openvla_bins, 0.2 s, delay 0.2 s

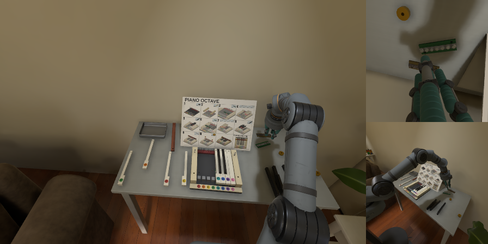R 504 72 959, 25 52 81, -65 71 -26, 26. Base. Camera 800, 0 -75 -67

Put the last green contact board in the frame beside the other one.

130 136 138 129 132 130 52 128 128 128
